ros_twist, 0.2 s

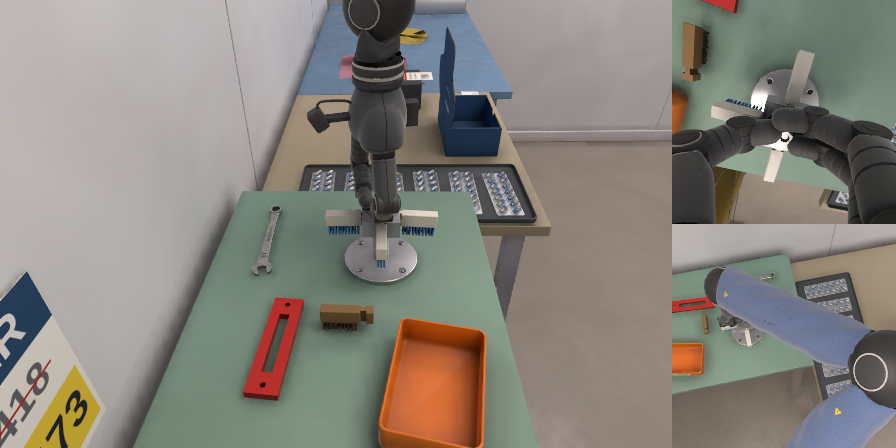R 570 -548 977, 0 0 -100, -18 -98 0, 0, tips 0 -13 159, 15 -1 154, -15 14 161. Base. Camera 767 -34 1360, -21 -78 -59, -96 29 -5

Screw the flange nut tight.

twist: {linear: {x: -0.001, y: -0.011, z: 0.001}, angular: {x: -0.01, y: 0.00, z: -1.72}}
gripper: {position: 0.000}
thumb: {thumb_x: 0.000, thumb_y: 0.001, thumb_z: 0.001}
index: {index_x: 0.000, index_y: 0.000, index_z: 0.000}
middle: {middle_x: 0.000, middle_y: 0.000, middle_z: -0.004}
cmd_vel: {linear: {x: 0.000, y: 0.000}, angular: {z: 0.00}}
